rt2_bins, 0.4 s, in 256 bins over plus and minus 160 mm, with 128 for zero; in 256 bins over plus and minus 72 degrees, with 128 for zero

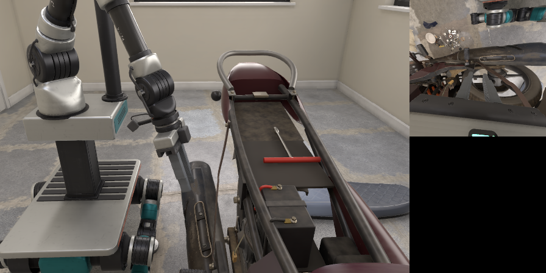R 271 396 665, 6 26 -96, -98 21 0, 30. Camera 988 416 1145, -90 3 -43, 4 100 0

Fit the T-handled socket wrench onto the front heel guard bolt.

0 112 122 200 128 128 128 196
